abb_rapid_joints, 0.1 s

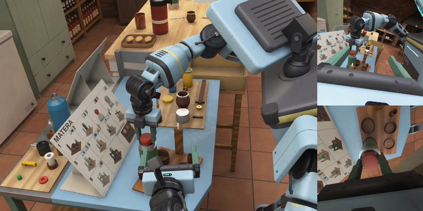R joints 138 -8 -123 60 -49 74 149, 553 51 214, 0 0 -100, -100 7 0, 44. L joints 42 51 18 117 -49 74 -36, 406 281 384, 21 -98 -7, -98 -21 5, 110. Torso joints 431. Base. Camera 254 812 909, 25 -78 -57, -96 -25 -8
T_ROB_R: MoveAbsJ [138.4,-7.9,-123.4,59.8,-49.1,74.4,148.6], vmax, fine, tool0;
T_ROB_R: g_MoveTo 43.9;
T_ROB_L: MoveAbsJ [41.8,51.4,17.6,117.1,-49.3,74.5,-36.1], vmax, fine, tool0;
T_ROB_L: g_MoveTo 110.0;
Set_torso [431.0];
Set_base [0.0,0.0,0.0];

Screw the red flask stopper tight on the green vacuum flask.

T_ROB_R: MoveAbsJ [138.5,-8.1,-124.2,59.7,-48.4,73.9,153.5], vmax, fine, tool0;
T_ROB_R: g_MoveTo 34.3;
T_ROB_L: MoveAbsJ [41.9,51.4,17.5,117.0,-49.3,74.4,-36.0], vmax, fine, tool0;
